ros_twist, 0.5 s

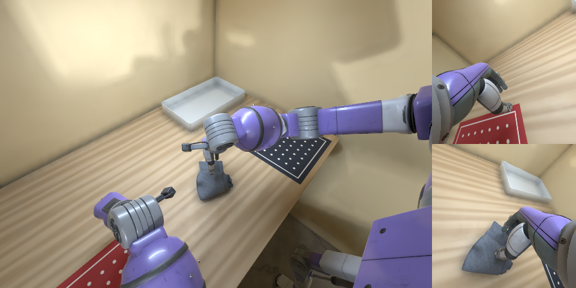R 501 32 83, -12 11 -99, 75 -64 -16, 45, tips 15 17 124, 21 77 125, 4 77 125, -13 77 122. L 551 312 85, 14 2 -99, -98 -16 -14, 35, tips 15 -21 124, 21 -72 126, 4 -71 125, -13 -73 121. Base. Camera 233 324 596, 44 -53 -72, -76 -66 2

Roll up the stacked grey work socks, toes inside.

right_twist: {linear: {x: -0.089, y: 0.075, z: -0.015}, angular: {x: -0.45, y: -0.52, z: 0.01}}
right_gripper: {position: 0.046}
right_thumb: {thumb_x: 0.000, thumb_y: 0.000, thumb_z: 0.000}
right_index: {index_x: 0.000, index_y: 0.000, index_z: 0.000}
right_middle: {middle_x: 0.000, middle_y: 0.000, middle_z: 0.000}
right_ring: {ring_x: 0.000, ring_y: 0.000, ring_z: 0.000}
left_twist: {linear: {x: 0.000, y: 0.000, z: 0.000}, angular: {x: 0.00, y: 0.00, z: 0.00}}
left_gripper: {position: 0.035}
left_thumb: {thumb_x: 0.000, thumb_y: 0.000, thumb_z: 0.000}
left_index: {index_x: 0.000, index_y: 0.000, index_z: 0.000}
left_middle: {middle_x: 0.000, middle_y: 0.000, middle_z: 0.000}
left_ring: {ring_x: 0.000, ring_y: 0.000, ring_z: 0.000}
cmd_vel: {linear: {x: 0.000, y: 0.000}, angular: {z: 0.000}}
